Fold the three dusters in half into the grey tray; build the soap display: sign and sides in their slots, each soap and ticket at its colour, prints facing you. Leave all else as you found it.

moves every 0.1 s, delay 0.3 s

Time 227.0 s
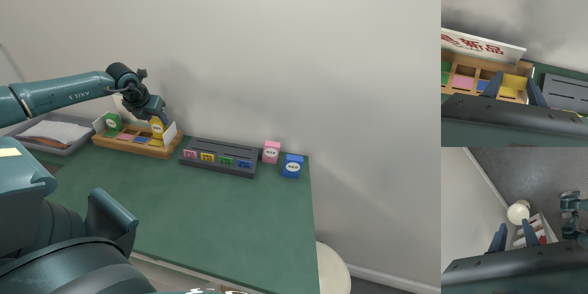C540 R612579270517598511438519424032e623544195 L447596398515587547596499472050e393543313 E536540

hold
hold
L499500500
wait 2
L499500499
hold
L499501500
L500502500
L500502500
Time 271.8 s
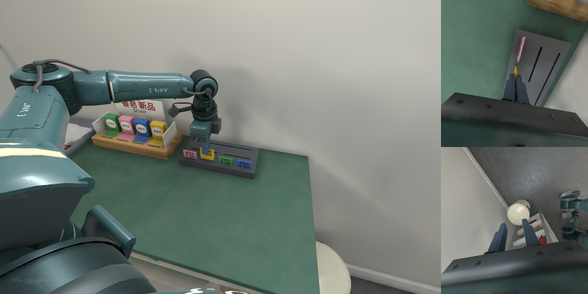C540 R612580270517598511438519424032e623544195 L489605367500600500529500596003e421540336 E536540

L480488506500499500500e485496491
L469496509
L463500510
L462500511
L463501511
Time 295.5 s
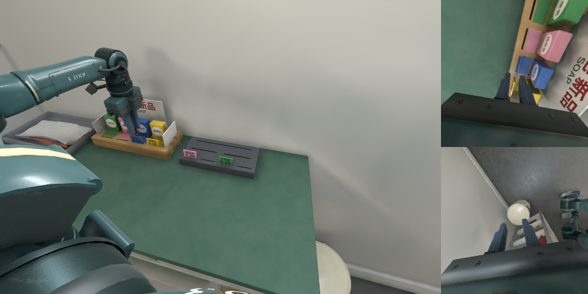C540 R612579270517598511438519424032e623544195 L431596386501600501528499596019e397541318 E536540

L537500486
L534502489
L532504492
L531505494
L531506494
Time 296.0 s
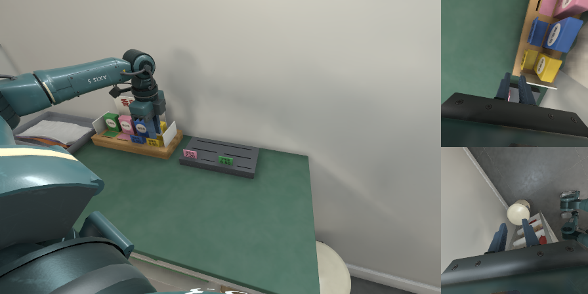C540 R612579270517598511438519424032e623544195 L453596377499600500528500596019e402542323 E536540

L531506494e514499512
L529506494e514498512
L520508496
L511512497
L507514498
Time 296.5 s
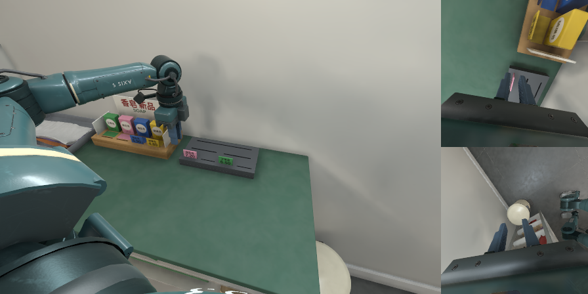C540 R612579270517598511438519424032e623544195 L467599373499600500528500596019e408542328 E536540

L506513498
L504509499
L501503500
hold
hold
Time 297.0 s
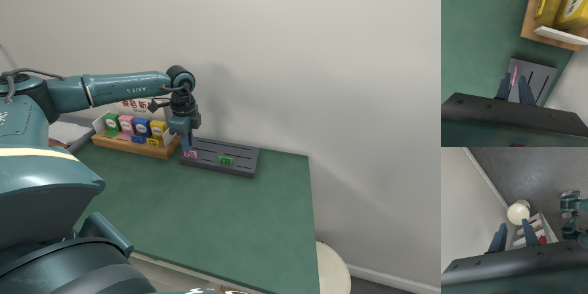C540 R612579270517598511438519424032e623544195 L475605371500600500528501596019e412543331 E536540

L500500500
L500502500
L500505500
L499506501
L499506501
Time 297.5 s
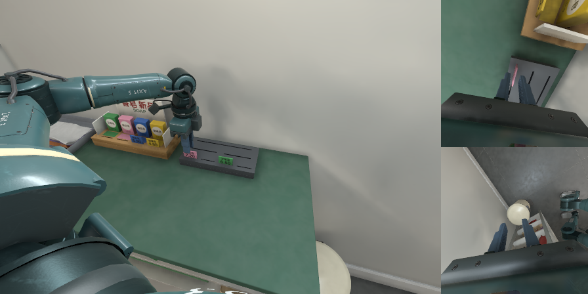C540 R612579270517598511438519424032e623544195 L475606371500600500528500596019e412543331 E536540

L500506500501501499500
L500506500
L499506500500500500500
L500506501
hold
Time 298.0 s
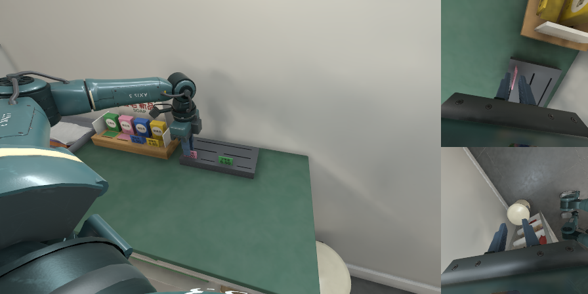C540 R612579270517598511438519424032e623544195 L475609372500600500529499596019e412544331 E536540

L500501500
hold
hold
L500500500500500500496
hold
L500500500500500500496
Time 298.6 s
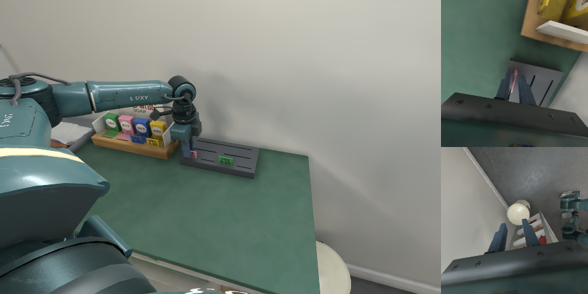C540 R612579270517598511438519424032e623544195 L475611372500600500529500596019e412544331 E536540

hold
L500500500500500500497
hold
L500500500500500500497
hold
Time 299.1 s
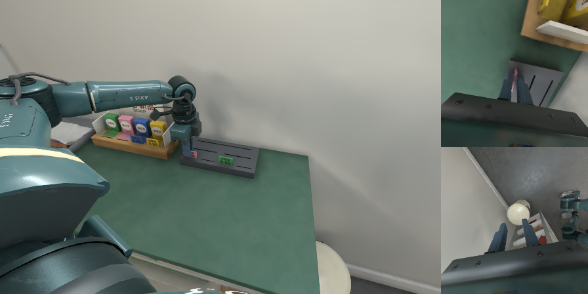C540 R612579270517598511438519424032e623544195 L474611372500600500529500596008e412544331 E536540

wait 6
L500496500
L500492500
L500490500
L500491500
L500491500
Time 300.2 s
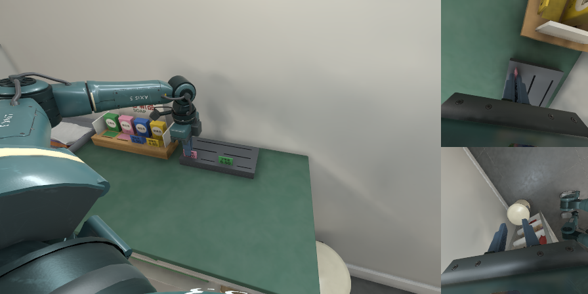C540 R612579270517598511438519424032e623544195 L474610372500600500529500596002e412544331 E536540

L500490501
L497485501
L494481502501500500500
L492479503501500499500
L490481503
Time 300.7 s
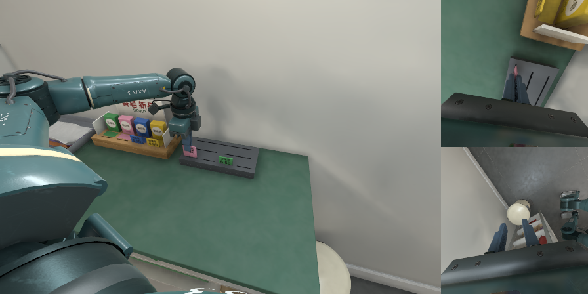C540 R612579270517598511438519424032e623544195 L474604372500600500529500596002e411543330 E536540

L480488506
L469495509
L462500510
L462501510
L463500510
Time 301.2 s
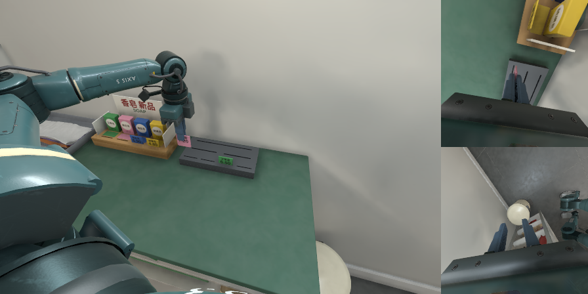C540 R612579270517598511438519424032e623544195 L469596374501600501529498596002e408542328 E536540

L463500510
L462500510
L462500511
L463500510
L463500510
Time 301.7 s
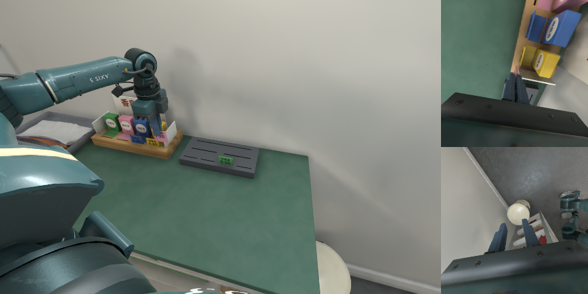C540 R612579270517598511438519424032e623544195 L447596380501600501529499596002e399541320 E536540

L463500510
L463500510
L463500510
L464500510
L474503510
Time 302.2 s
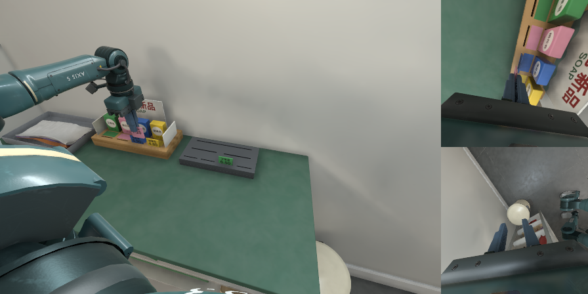C540 R612579270517598511438519424032e623544195 L427596386501600501529498596002e396541317 E536540

L485506509
L491508508
L492508507
L494508505
L497509503
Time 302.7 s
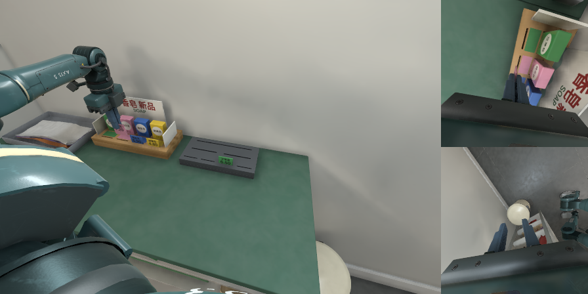C540 R612579270517598511438519424032e623544195 L414597391501600501529498596002e396541317 E536540

L499509502
L499508502
L499505501
hold
hold
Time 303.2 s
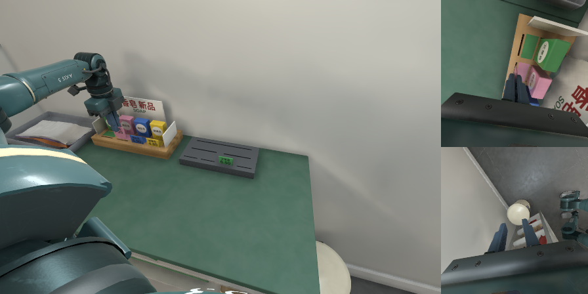C540 R612579270517598511438519424032e623544195 L411601394501600501529498596002e398542319 E536540

L500500500
hold
L500501500
L501502500499499500500
L501502500
L500502500
L499502500
